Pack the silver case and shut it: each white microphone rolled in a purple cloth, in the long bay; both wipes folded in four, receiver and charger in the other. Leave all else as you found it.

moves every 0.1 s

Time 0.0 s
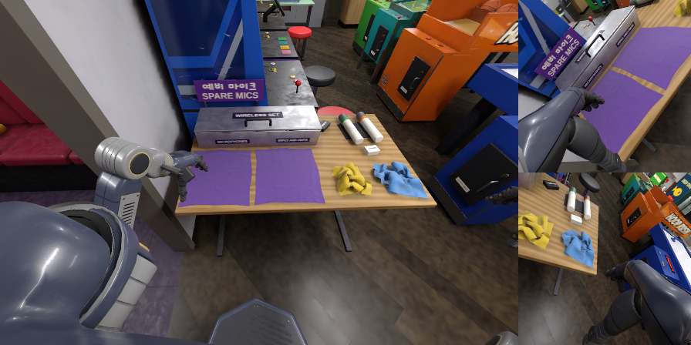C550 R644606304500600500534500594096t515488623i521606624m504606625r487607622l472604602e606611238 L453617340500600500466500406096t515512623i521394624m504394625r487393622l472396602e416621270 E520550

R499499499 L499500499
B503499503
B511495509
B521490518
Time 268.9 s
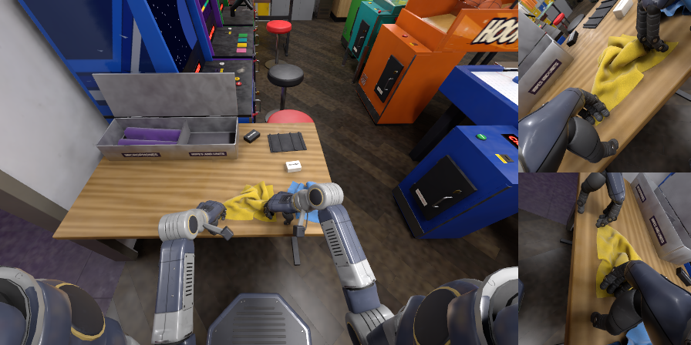C552 R518660326504600498411504546040t515519624i521574625m504575625r487574621l473577609e561632248 L466660321499600496474496403040t515480624i521425626m504425625r488425621l472423609e465628225 E500552

Lm499499500
Ri500500501
Rm500502502r501501500 Li499500500
L497502499
L496502499
Ri500501500 L494502499
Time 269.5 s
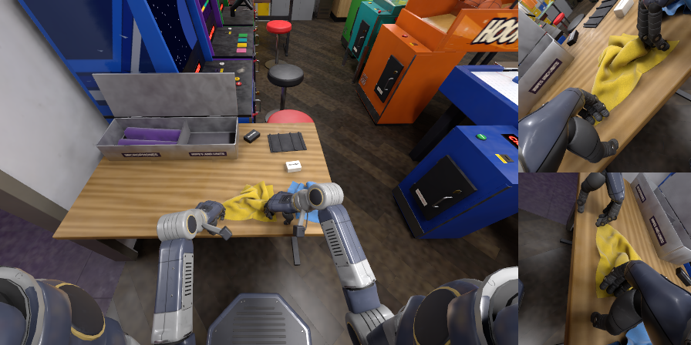C551 R518660326504600499411504546040t515519624i521574625m504574625r488575621l473577609e562632248 L466660321499600496474496403040t515480624i521425626m503425625r488425621l472423609e465628225 E500552

Rr499500500 L492502498m500500501
Rm499502501 L491502498
L492502498m500501500
L492502499i500500499
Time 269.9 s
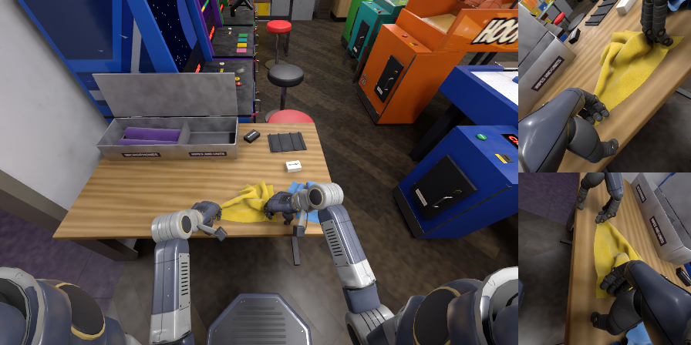C551 R518660326504600499411504546040t515519624i521574625m504574625r487575621l473577609e562632248 L462660320499600496474496403040t515480624i521426626m504426625r488425621l472423609e466628225 E500552

L493502499m501500500
L495502499
L496502499i501500500
hold
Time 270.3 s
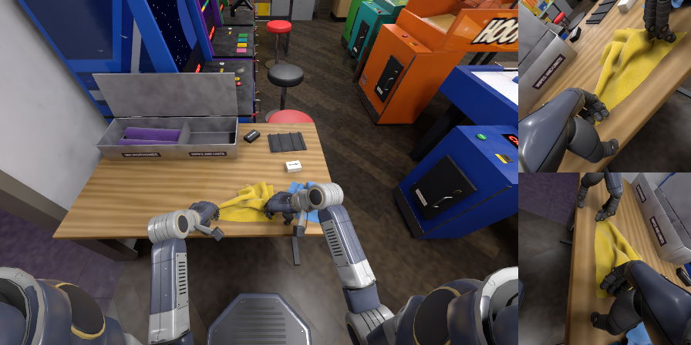C552 R518660326504600499411504546040t515519624i521574625m504574625r487575621l473577609e561632248 L461660320499600496474495403039t515480624i521426625m505426625r488425621l472423609e465628225 E500552

hold
Li500500501m499499501
Rm500502502
L499501499
R501500499m501502501 L499498499
R501498499 L499494499e502501503
R500494500 L499490499e500501504
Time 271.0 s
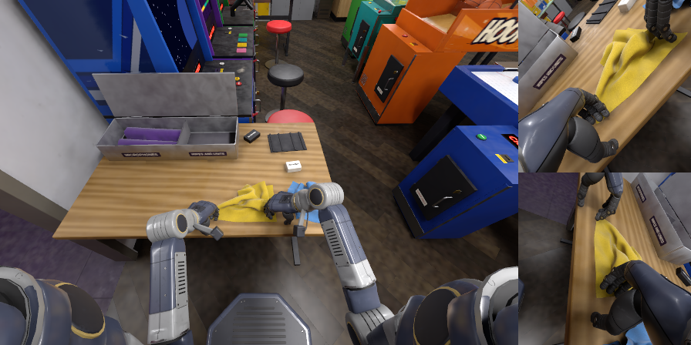C552 R518659325504600498411505546041t515519624i521575625m504575626r487575621l473577609e562632248 L460659320499600495474495403040t515480624i521426626m504425626r488425621l472423609e466628226 E500552

R500491499 L499488499
R500490498500501500500m500499500 L500489499501505500500
R500491499500503500500m499499499 L500492500501511499500
R499493500500505501500 L498494502501513499500m500500499
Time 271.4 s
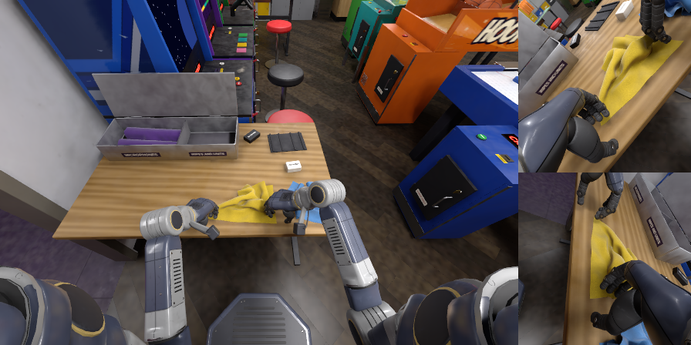C552 R518656325504600498412505548041t515519624i521575625m504575626r487575621l473577609e563632250 L460654320499600496467496406040t515480624i521426626m504425626r488425621l472423609e463630228 E500552

R498494501501507501500m500499499 L498496504501513500500
R498495501501509501500 L499496505501514500500
R497495501501509501500 L500496505501514499500
R496495501501509501500 L499497506501513499500
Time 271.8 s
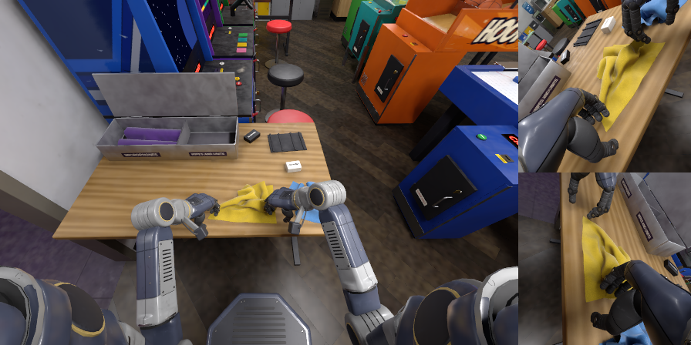C552 R517653326502600498419503558041t515519624i521575625m504574625r487575621l473577609e561632248 L460653322499600498448497415040t515480624i521426626m504425625r488425621l472423609e456632234 E500552

R495496502501509501500 L499498508501513499500
R495497502501508501500 L499498508501512499500
R495498502501507501500 L499498507501510499500
R496499501501505501500 L500499506501508500500
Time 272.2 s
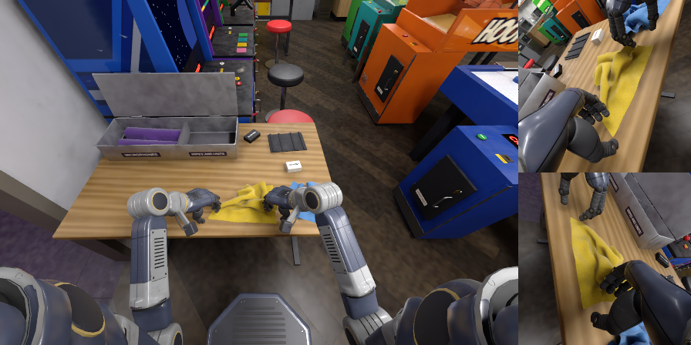C552 R515652327501600499427501568041t515519624i521575625m504574625r487575621l473577609e560633246 L459652326500600499434499425040t515480624i521426626m504425625r488425621l472423609e449633240 E500552

R498499501500503501500 L500500504500506500500
R499500500500502500500
hold
hold
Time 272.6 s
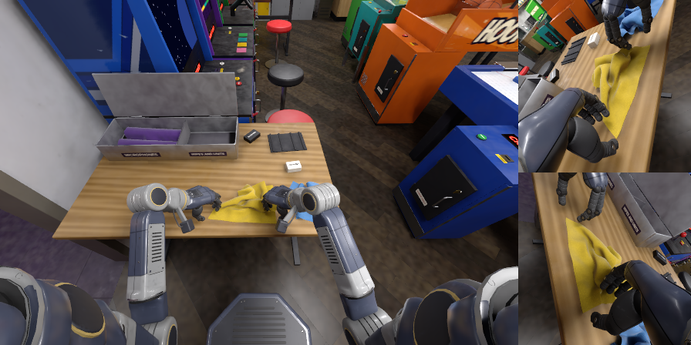C552 R515652328500600500429501570041t515519624i521575625m504574625r487575621l473577609e560633246 L459652327499600499430499429040t515480624i521426626m504425625r488425621l472423609e446633243 E500552

hold
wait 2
L501500500
hold
hold
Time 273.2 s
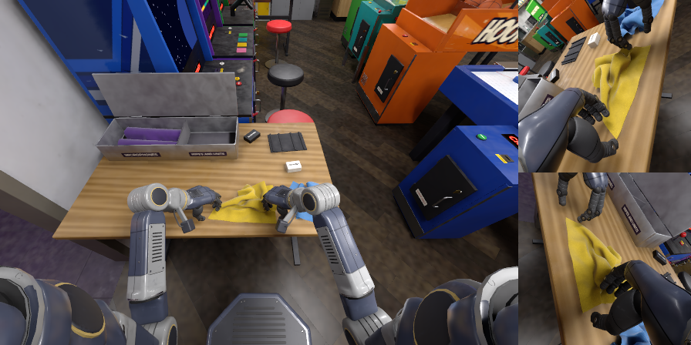C552 R515652328501600500429501570041t515519624i521575625m504574625r487575621l473577609e560633246 L460652328499600499430499429040t515480624i521426626m504425625r488425621l472423609e446633243 E500552

hold
R498500499500498500500t500503500i500499500r500498500l500498500 L502501501501501500500t500498500i500502500r500502500l500502500
R496502499500497500500t500508499i500496500m500498500 L504502503501503500500t500493499i500505499m500501500
R494504499500496500500t500503500i500498500m500499500 L507503504500505500500t500498500i500502500m500500501
R492505499500494500500t500499500m500499500 L507504505500505500500t500501500i500499500m500502500
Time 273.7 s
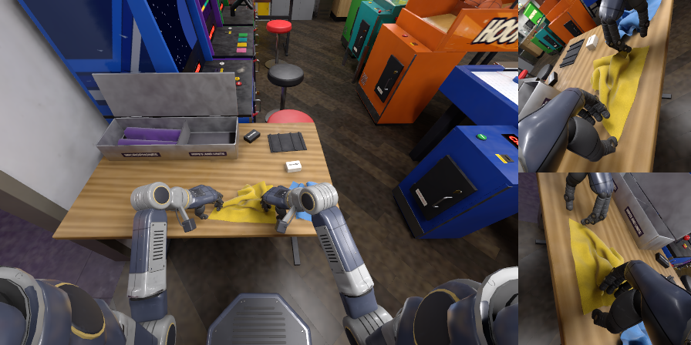C552 R513653328501600500426501568033t515524624i521572625m504573625r487573621l473575609e561632247 L461653329500600500427499432034t515476624i521429625m504426625r488427621l472424609e445633244 E500552

R492506499500494500500i500501500 L506506506500506500500
R493507499500494500500 L506506505500506500500
R495507499500494501500 L505506503500506500500
R497507499500494501500 L504507501500506500500
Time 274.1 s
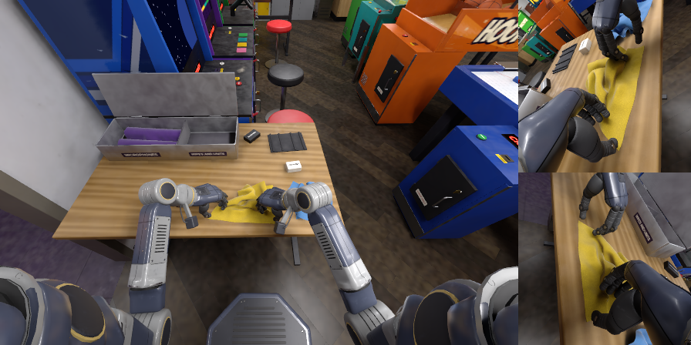C552 R510656328501600499420501560037t515521624i521573625m504573625r487573621l473575609e562632249 L464656331499600499421499439037t515479624i521427625m504427625r488427621l472425609e442632247 E500552

R499507499500496500500 L502508501501504500500
R500508499501498500500 L501508500501502500500
R500508499 L500508499
R500507499500500500500 L500507499
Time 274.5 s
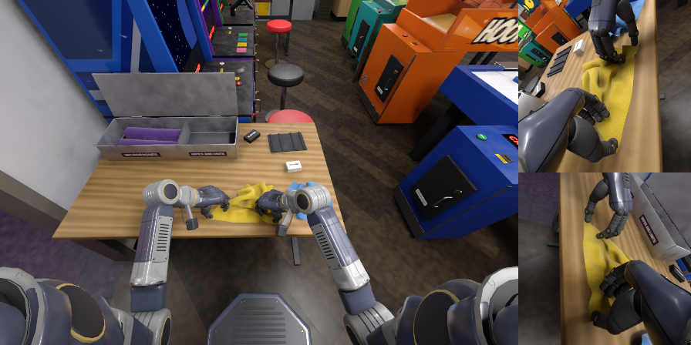C552 R510660328500600500418500557037t515521624i521573625m504573625r487573621l473575609e561632248 L464660332499600500419499442037t515479624i521427625m504427625r488427621l472425609e442632247 E500552

R500505499 L500505499
R500505499 L500505499
L500505499499500500500m500499501
hold
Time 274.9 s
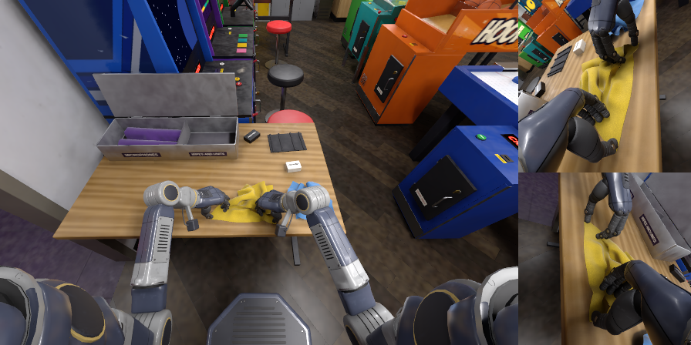C551 R509660329500600501418500557037t515521624i521573625m504573625r487573621l473575609e561632249 L464661332500600501419500442037t515479624i521427625m504428625r488427621l472425609e442633247 E500552

Rm499500501
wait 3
R500505500t500504500i500496500m500497501r500496500l500495500 L501505500t500497500i500504500m500503501r500504500l500504500
R499505500t500508500i500492500m500493500r500493500l500494500 Lt500490500i500510500m500510500r500511500l500511500
R498505501t500505499i500498499m500499500r500495500 L502505501t500496500i500502500m500500501r500505500l500505500
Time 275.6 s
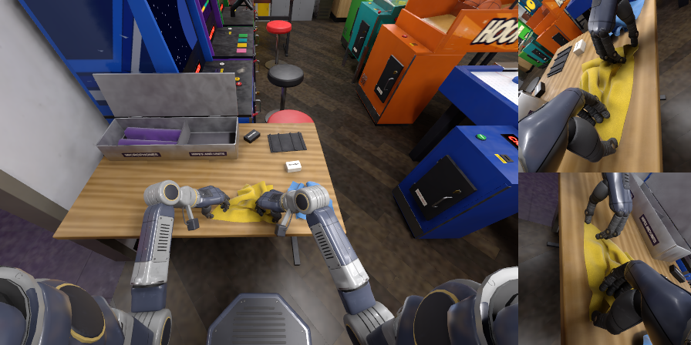C551 R509660329500600501418500557032t515522624i521569625m504569625r487569621l472571609e561632249 L465660333500600501419500442031t515477624i521431625m504431625r488431622l472429609e442633248 E500552

R497505502t501510498i500496499m500499500r500495500l500495500 L503505501t501492499i500504499m500501500r500504500l500504500
R497505502t501512498i500495499m500498500r500496500l500495500 L503505501t501489497i499505498m500502499r500503500l500503500
R497504501t501511498 L503505502m500502500
R498504501 L503504501
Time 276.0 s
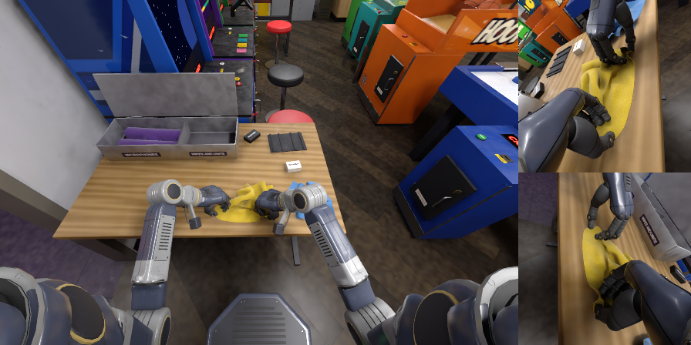C551 R508661329500600500418500557015t516534622i521563624m504564624r487564621l472566609e562632251 L466661333500600500419500442014t516466622i521437623m504436623r488437622l472435609e441632248 E500552

R499504500t500504500i500497500m500500501r500498500l500498500 L502503500r500501500l500501500
Rt500503500m500500501r500498500l500498500 Lt500498500i500501501m500499501r500501500l500501500
Ri500498500m500500501r500498500l500498500 L500503499
R500504499t500503499i500497500m500499501r500497500l500497500 Lt500498500i500501501r500502500l500502500
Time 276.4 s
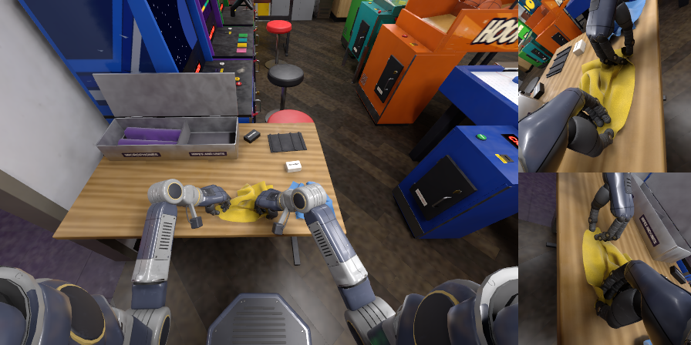C552 R507661330500600501418499557009t516538622i521561624m504562624r487561621l472563609e562632251 L466661334500600500419500442009t516463622i520440624m504438623r488438622l472436609e441632249 E500552

Rt500503499 Lt500498500i500501500m500500501r500502500l500502500
Rt500503499r500498500l500498500 Lt500498500i500501500r500502500l500502500
Rt500503499i500497499m500499500r500498500 Lt500498500
Rl500499500 Lt500498500i500502500m500500501r500502500l500501500
Rt500502500i500498500 Lm500501501l500501500
Rm500500501 Lt500498500i500502500l500502500
Rt500501500 Lr500501500
Rr500499500l500499500 Lt499500500r500501500l500502500
Rt500502500i500497500l500498500 Lt500498500i500503500m500501501r500502500
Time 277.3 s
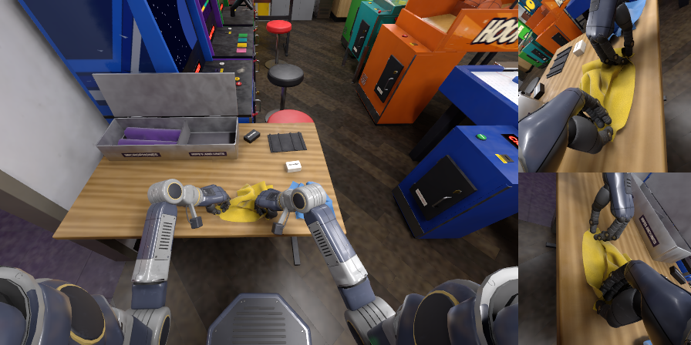C552 R507661330500600501418499557006t516539622i521559624m504560624r487557621l472560609e562632251 L466661334500600500419500442004t516459622i521442624m504440624r488442622l473441609e441632249 E500552

Rt501510497i500493498m500497500 Lt501491497i500507499m500503500
Rt502518493i500489496m500495499r500499500 Lt502484493i500510497m500505499l500501500
Rt502518492i499489496m500494498r500498500l501499500 Lt501485493i500510496m500505498r500502500l500502500
Rt502516493i499489496 Lm500504499
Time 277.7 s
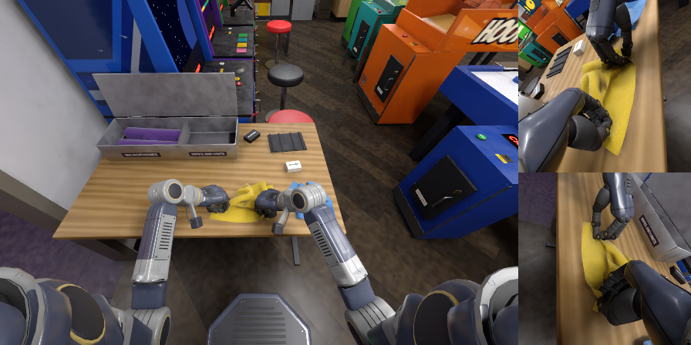C552 R507661330500600501418499557000t515544621i521558624m504558624r487556621l472558609e562632251 L466661334500600500419500442000t516450619i521445624m504445622r488445622l473442609e441632248 E500552

Rl500499500 Lt501492497i499509497r500502500l500502500
R501504499i500488496r500499500l500499500 Lt499511506i500495502m500499503r500504500l500504500
Rt502515494m501495499l500499500 L498504498t500509506m500500503r500505500l500505500
Rr500499500l500499500 L498504498t500506504m500502502r500505500l500505500
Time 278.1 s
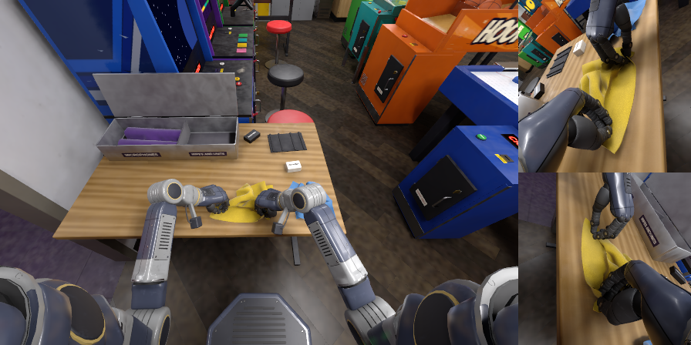C551 R507660330500600501418499557000t516544621i522558625m504558624r487555621l472557609e562632251 L466661334500600500419500442000t515458624i521443624m504446624r488449622l473447609e441632249 E500552

Rt502515493m501494498r500499500l500499500 Lt500499501i500496501m500503501r500505500l500505500
R501504498t502516493i498487495m500494498r500498500l500499500 Lt500497501m500503501
Rl500499500 Lm500498501
L498505498t500496500
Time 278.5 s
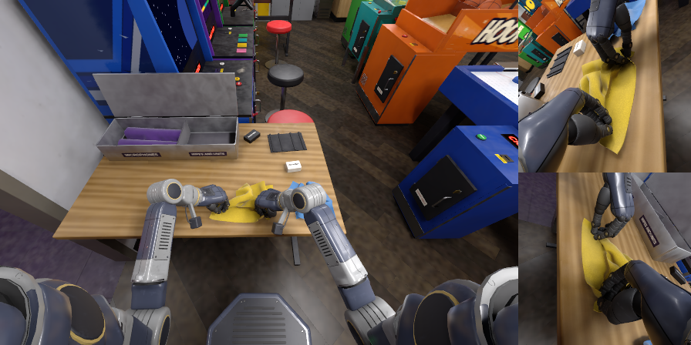C551 R507660330500600501418499557000t515544621i520558625m504558624r487553621l472555609e562632251 L466660334500600500419500442000t515455625i521440625m504447625r488453622l473451609e441632249 E500552

Rl500499500 Lt501492496i500504499m500502499r500496500l500496500
Lt502482492i499511497m500507498r500498500l500498500
Lt503476488i499515495m501509497
Lt502479490
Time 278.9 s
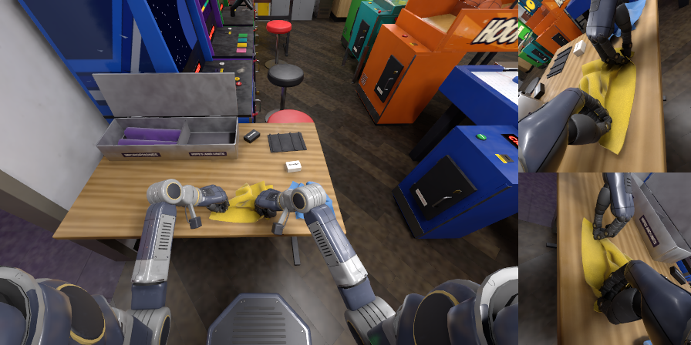C552 R507660330500600501418499557000t515544621i520558625m504558624r487553621l472555609e562632251 L466660334500600500419500442000t516449622i521441625m504449624r488451622l473449609e441632248 E500552

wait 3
Lm500507497
R500500500500500500500 L500500500500500500500
hold
Rm501493498
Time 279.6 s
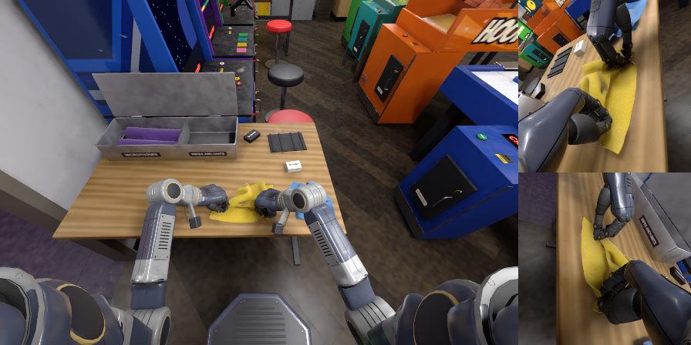C552 R507660330500600501418499557000t515544622i520558625m504558625r487553621l472555609e562632251 L466660334501600501419501442000t516448622i522441625m504450624r488451622l473449609e441632248 E500552

hold
Ri500486495
hold
R500500499t502517492r500499500 L500499499500499500500
R500498499m500493497l500499500 L500495499500497501500
R500496499 L500492499499495501500
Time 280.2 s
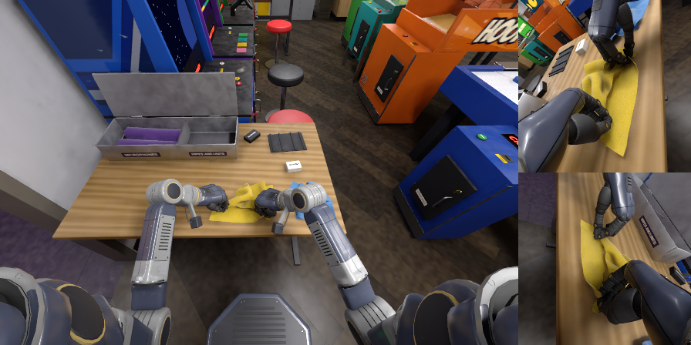C552 R507660329500600500418500557000t516544622i521557625m504557625r487552621l472554609e562632251 L466659333500600500420500439000t516448622i522441625m504450624r488451622l473449609e441632248 E500552

R500495499499500499500 L501491499499494501500
R500496499 L501492499500495501500t502482491
hold
hold
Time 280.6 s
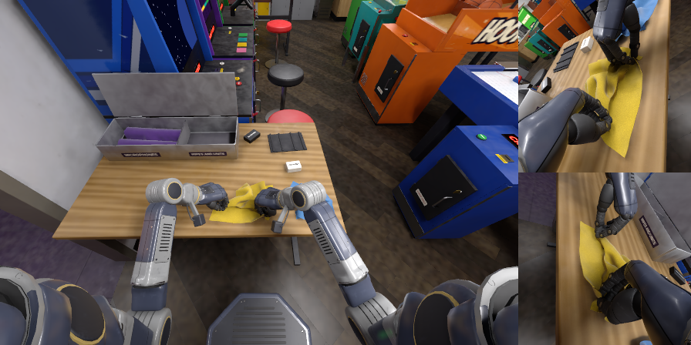C552 R507658329501600499418501557000t515544622i521557625m504557625r487552621l472554609e563632252 L466657333499600499424499435000t516448622i522441625m504450624r488451622l473449609e441632248 E500552

Lt502485491i499513495r500498500l500498500
Lt501494496i499508498m500503499
Lt500502499i499503499m500501500
Lt499505501i499500500m500498501r500498500l499498500
R500499499 Lt499514502i500493501m500489502r499491501l499492501
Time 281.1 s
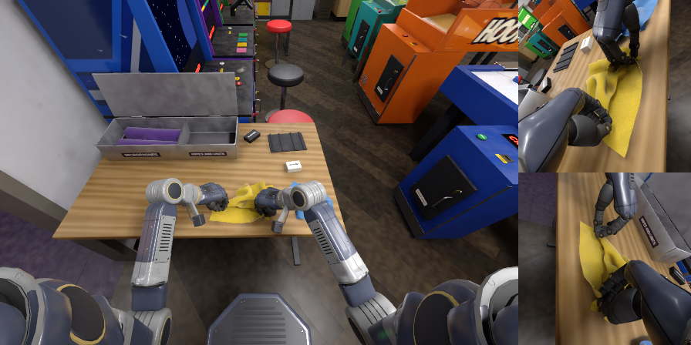C552 R507658329501600499418501557000t515544622i521557625m504557625r487552621l472554609e563632252 L466657333499600499424499435000t516452622i521441625m504451625r488449622l473447609e441632248 E500552

R500498499 Lt499524502i500485501m499475503r499480501l498483501
R501497498 L500499498t499527501i500482500m500476500r500478500l500480500
R501496498 L500499497t499522500m500487499r501486499l501483499
R500496498 L499499497t500512500m500493499r501491499
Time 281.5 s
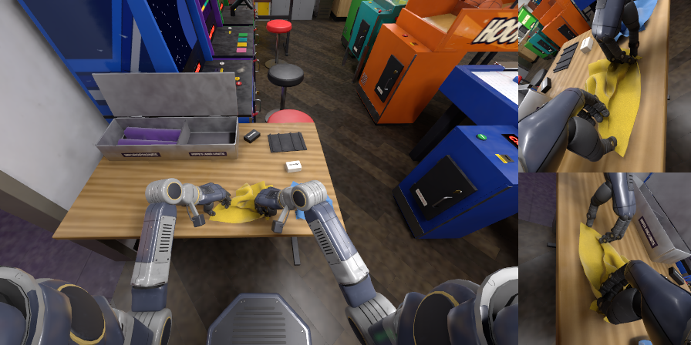C552 R507657329501600500418501557000t515544622i521557625m504557625r487552621l472554609e563632252 L466657333499600500424499435039t515479624i521424626m504426626r487427622l472426610e442632247 E500552

R500497499 L499500497m500496500l501494499
R500497499 L500500497
R500496499 Li500501500
R500496498 L500499498t500499500
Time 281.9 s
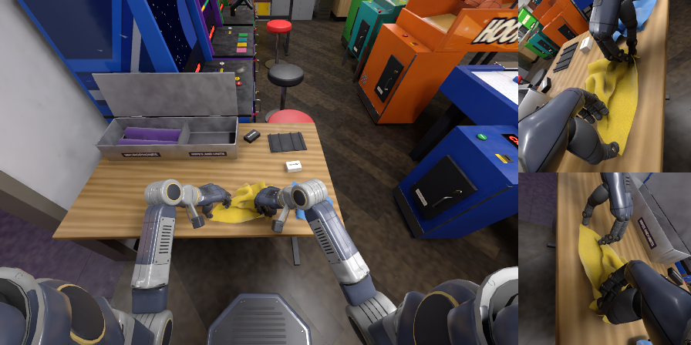C552 R507656329501600499418501557000t515544622i521557625m504557625r487552621l472554609e564632253 L466657332499600500424499435047t515484624i521422626m504423626r488423622l473420609e442632247 E500552

R500496498 L500499497
R500497498
R500498499 L500500498
R500498499 L500500498
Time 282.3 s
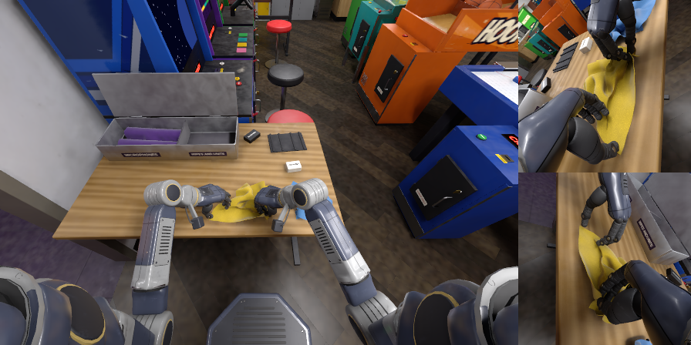C552 R507655329501600500418501557000t515544622i521557625m504557625r487552621l472554609e564632253 L466656331499600500424499435046t515484624i521423626m504423626r488423622l473420609e443633246 E500552

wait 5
R501500499
hold
hold
hold
L500501499500501500500
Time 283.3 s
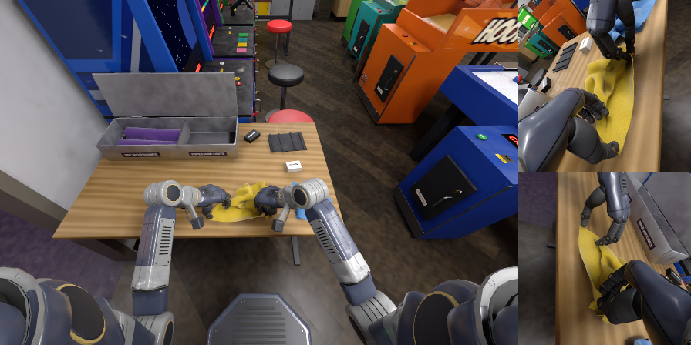C552 R507655328501600499418501557000t515544622i521557625m504557625r487552621l472554609e564632253 L466657331499600500424499435046t515484624i521423626m504423626r488423622l473420609e443633246 E500552

L500502498500503500500
L500504498500504500500
L499506498500505500500
L499507499500505500500
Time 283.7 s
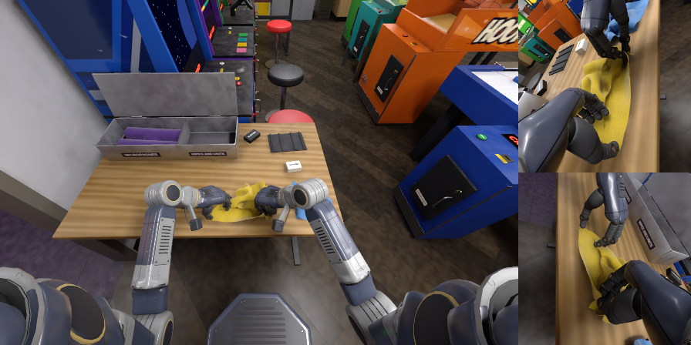C552 R507655328501600499418501557000t515544622i521557625m504557625r487552621l472554609e564632253 L466658331499600499420499440046t515484624i521423626m504422626r488423622l473420609e443633246 E500552

L500506499500503500500
L501505499
L500505499
L500506498
